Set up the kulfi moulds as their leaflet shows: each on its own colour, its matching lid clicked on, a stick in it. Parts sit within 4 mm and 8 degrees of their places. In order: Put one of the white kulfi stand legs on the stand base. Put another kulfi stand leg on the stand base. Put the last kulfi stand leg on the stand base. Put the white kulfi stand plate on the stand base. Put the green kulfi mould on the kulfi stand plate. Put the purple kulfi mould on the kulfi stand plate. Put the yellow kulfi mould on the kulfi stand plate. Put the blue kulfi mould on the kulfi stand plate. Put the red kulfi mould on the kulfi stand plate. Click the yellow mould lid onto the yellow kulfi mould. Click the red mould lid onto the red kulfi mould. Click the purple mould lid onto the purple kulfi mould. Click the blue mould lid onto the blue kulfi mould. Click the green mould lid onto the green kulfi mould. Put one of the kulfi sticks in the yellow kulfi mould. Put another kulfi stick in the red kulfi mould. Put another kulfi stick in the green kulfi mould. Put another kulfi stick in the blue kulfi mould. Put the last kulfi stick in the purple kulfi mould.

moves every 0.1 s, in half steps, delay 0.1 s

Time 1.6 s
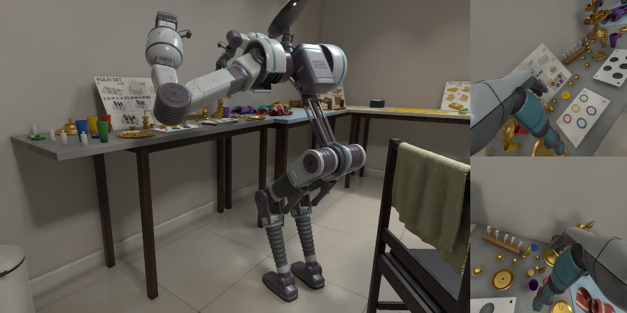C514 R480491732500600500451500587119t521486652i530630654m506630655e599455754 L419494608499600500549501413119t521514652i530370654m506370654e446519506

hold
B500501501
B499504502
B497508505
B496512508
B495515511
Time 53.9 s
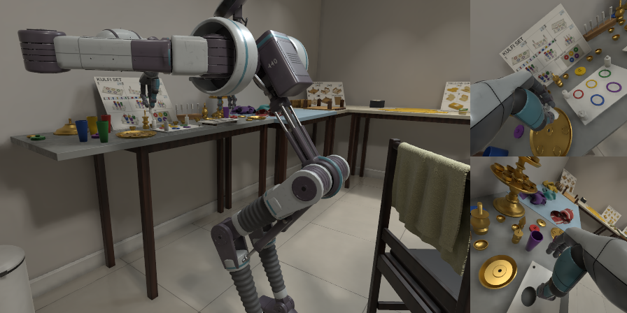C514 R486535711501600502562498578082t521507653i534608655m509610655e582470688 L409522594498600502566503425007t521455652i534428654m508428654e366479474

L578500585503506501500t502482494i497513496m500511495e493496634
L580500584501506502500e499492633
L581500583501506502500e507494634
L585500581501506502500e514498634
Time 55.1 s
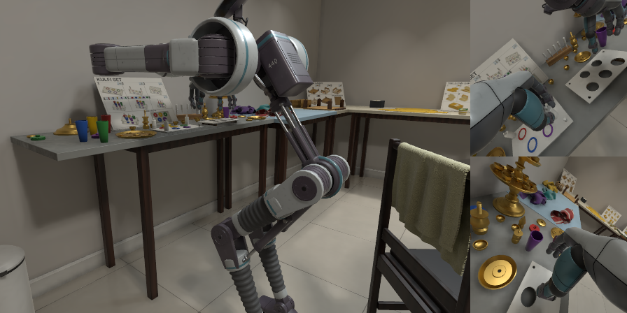C514 R487535711501600501562498578082t521507653i534608655m509610655e582470688 L454530639497600504559505419008t521456652i534428655m508428654e379481545

L502536499t501485495i497511496m500508496
hold
hold
hold
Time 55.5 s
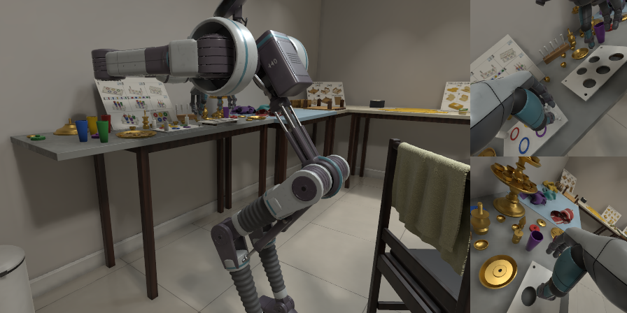C514 R486535711501600501562498578082t521507653i534608655m509610655e582470688 L454535639497600504559505419008t521456652i534427655m508428654e379484545

Lt502484495i497513496m501509496
hold
R500514500 L500510500
R500538500 L502524499501502502500t501490497i497510496m500506497
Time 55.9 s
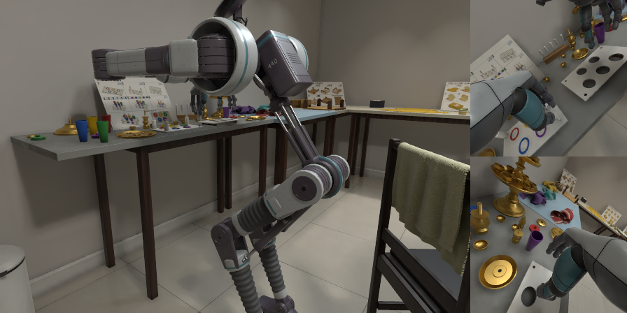C514 R486535711501600502562498578082t521507653i534608655m509610655e582470688 L454535639497600504558505419008t521456652i535428655m508428654e379484545

R499560503 L502530499t501491498i497509497m500505498
R499568503 L500526500t501492498
R500562500t500502500i500498500m500497500 L498520501
R500548500t500506500i500494500m500493500 L500518500m501504498
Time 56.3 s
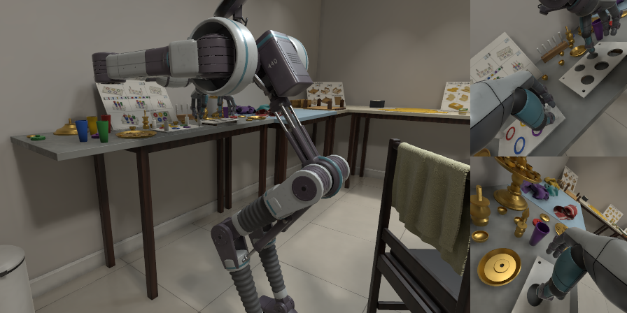C514 R486548711501600501562498578081t521507653i534608655m509609655e581474688 L454541639496600505558506419009t521457653i535428655m508428654e379488545

R500530500t500509500i500491500m500490500e496502501 L502518499t501492498i497508497e500506500
Rt500511500i500489500m500489500 L502518499t501493498e500504500
Rt500510500i500489500m500489500 L500514500
Rt500499500i500500499m501500500 Lm500503499
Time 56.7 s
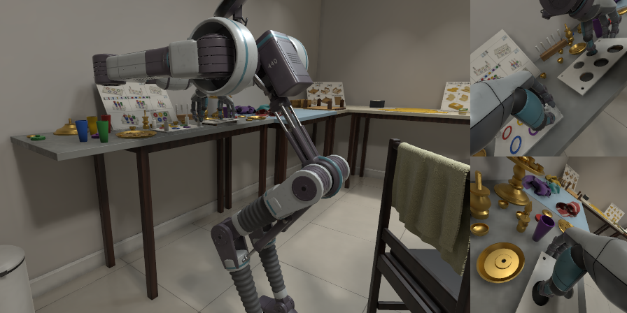C514 R486552711501600501562498578065t521514654i534599655m509599655e580474689 L454543639496600505558506419009t521458653i534428655m509429654e379489545

Rt501510499i499497499m500497499 Lt501489497i498509497m500504499
Rt501523497i499492499m500492498 Lt501485496i498510497m500505498
Rt502531495i499487499m499487497 Lt502483495i497511496m500507497
R500500500t502528496i499486499 Li497511496
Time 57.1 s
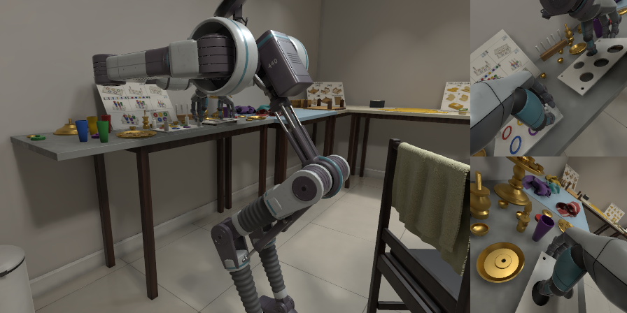C514 R486552711501600501562498578063t521516653i534599655m509599655e580474689 L455543639496600505558506419009t521458653i534428655m508429654e379489545

Rt502530495i499483498m499483496 Lt502485495m500506497
Lt502486496i498510496m500506498
hold
Rm500484496
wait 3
L500504500t501489497i498508497m500504498
L500502500t500496499i499503499m500501499
Lt500501500i500499500m500499500
R500498500
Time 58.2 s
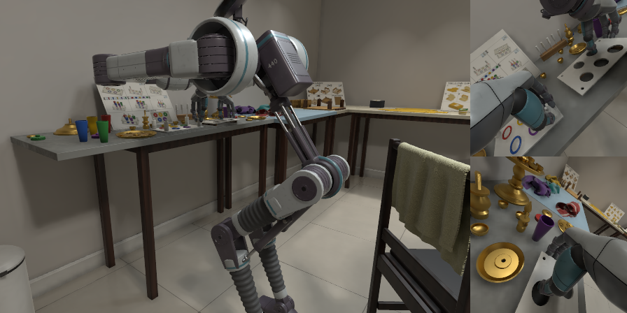C514 R486552711501600501562498578062t522516653i534598655m509599655e580474689 L455543639496600505558506419010t521459653i535427655m508428654e379489545

R500484500 Lt500501500i500499500m500499500
R499466498 Lt500501500m500499500
R493436490 L502500499t500503500i500497500m500497500
R486414478500498500500 L502496499t501507500i500492500m500491500
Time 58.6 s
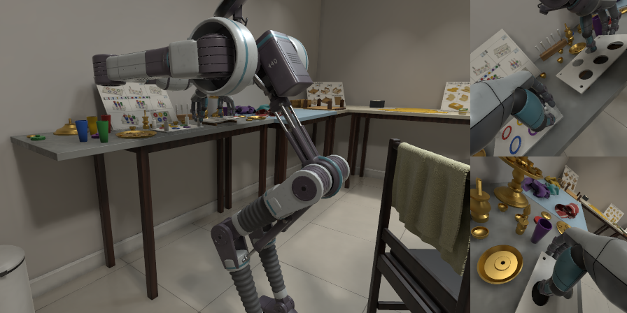C514 R486545710501600502562498578062t522516653i534598655m509599654e581473688 L455544639496600505558506419014t521461653i535426655m508426654e379489545

R474418460500490500500e486468500 L500474500t501507500i499490499m501490500
R464442445499478498500 L495452496t501501500i499498500m501497500
R460468440499468498500 L473452477t500501500i499499500m501499500
R464484442499464498500 L447468453t500504500i500497500m500497500e464478428
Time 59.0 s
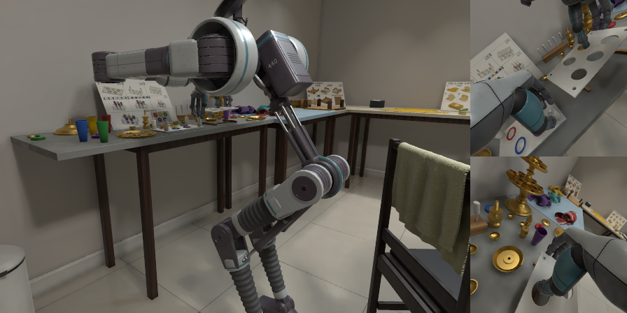C514 R480533701501600502551497586062t522516653i534598655m509599654e578468689 L453537637496600505558506419025t522465653i534419655m509419654e377485542

R466490446499462498500 L425482434t500508500i500492500m500492500e456484397
R466494448499460498500 L418488427499500498500t500511500i500489500m500489500e459490383
R468496452499460498500 L416490424t500511500i500489500m500489500e460494371
R471500452500460500500 L416492424497502499500t500509500i500491500m500491500e468494368
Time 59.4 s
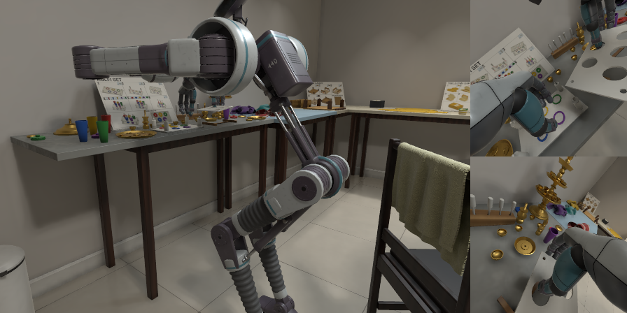C514 R473531690502600503525496597062t522516653i534598655m509599654e576467689 L437533623497600505558506418047t521476653i534408654m509408654e369483519

R473500456500460500500 L419492424497502499500t500505500e476496365
R474498457500460500500 L419492424e483494362
R474500457499460498500 L421492420499502498500e493494363
R475500459497462499500 L423494416e501496360
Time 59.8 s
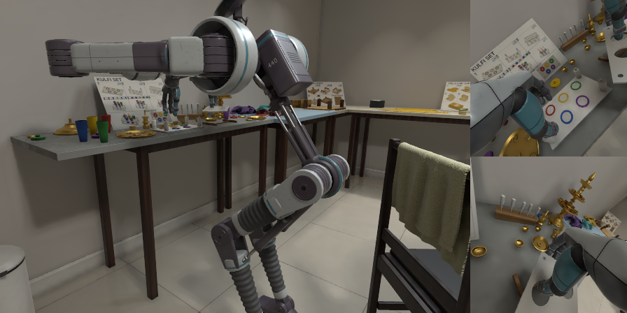C514 R467531681502600505496495600062t522516653i534598655m509599654e575466689 L420532607497600504556505417057t521480653i534403654m509403654e365482490

R474498460498462501500 L427492414497502499500e509496362
R475498462500460500500 L427490414497502499500e518494361
R476500461499460498500 L430492412e527496363
R477500462499460498500 L432492411499500498500e535496364
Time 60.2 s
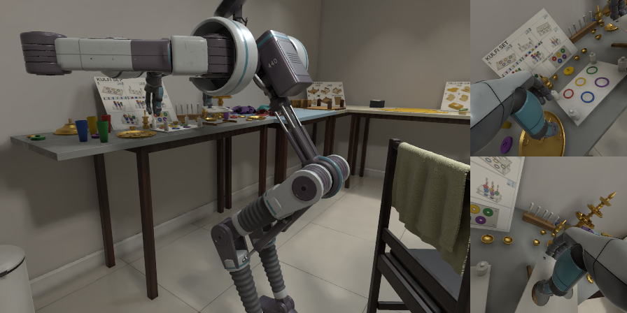C514 R462531673501600506468495595062t522516653i534598655m509599654e576466689 L404530590497600503555504417057t521481653i534403654m509403654e368481461

R477500462500460500500 L433492410498500497500e543494369
R477500462500462500500 L435490409496502498500
R477500462497462499500 L435492406
R477500462497460499500 L437494405
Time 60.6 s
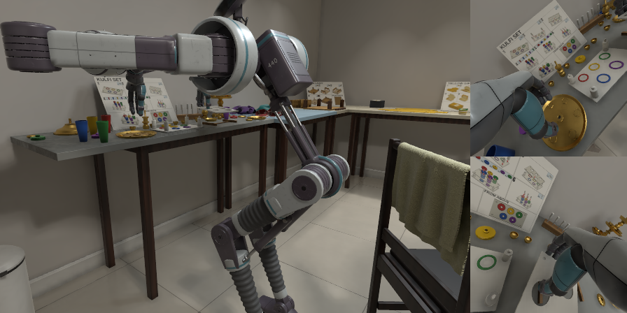C514 R457531665501600506443495582062t522516653i534598655m509599654e576466689 L391529571498600501554502416057t521481653i534403654m509403654e378481434

R477498465500460500500 L437492405
R477498465500460500500 L438492407499502498500
R477498465499460498500e499496498 L440492405
R477500465499460498500e496494498 L441492407
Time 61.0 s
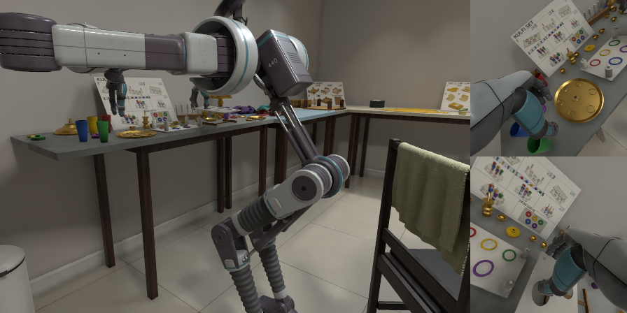C514 R452531657500600507422495562062t522516653i534598655m509599654e577466689 L378527551499600501553501415057t521481653i534403654m509403654e393481412

R477500462500462500500e498498501 L452494419
R477498462500462500500e497500502 L465496439
R477498465499460498500e491494501 L481498467
R478502467499460498500e491496501 L493502490497500499500
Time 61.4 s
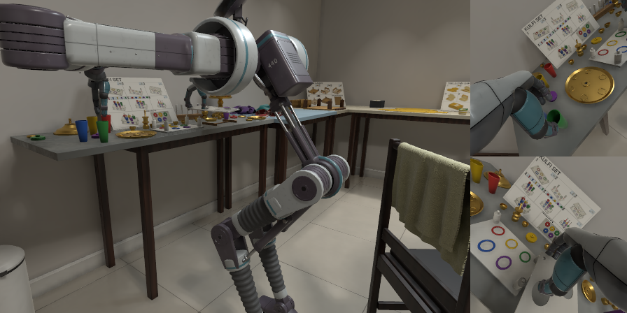C514 R447531649498600508407496537062t522516653i534598655m509599654e575466689 L370526538499600501553501415057t521481653i534403654m509403654e403481402

R475500466499460498500e484494501 L498500501
R476500463499462498500e481496503
R475500462499462498500e476492504
R476500461499460498500e476492504
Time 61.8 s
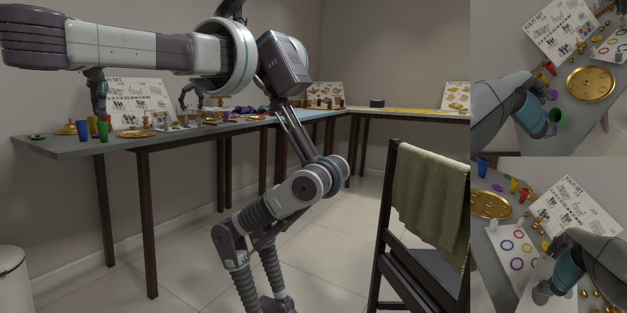C514 R442531641497600508401497510062t522516653i534598655m509599654e571464690 L370526538499600500553500415057t521481653i534403654m509403654e402480402

R476500463499460498500e473490503
R475500462499460498500e469488504
R474500460499462498500
R472498458499462498500
